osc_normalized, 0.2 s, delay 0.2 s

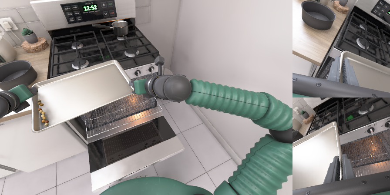R 527 -3 1062, 71 46 -54, 38 -89 -25, 9. L 528 416 1061, 81 20 -55, 38 -89 24, 9. Base. Camera 111 -14 1453, 64 -7 -76, -11 -99 0

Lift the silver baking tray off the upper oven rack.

[0.000, 0.010, -0.001, 0.000, 0.000, 0.000, 0.99, 0.000, 0.010, -0.004, 0.000, 0.000, 0.000, 1.00, -0.041, 0.231, 0.008]
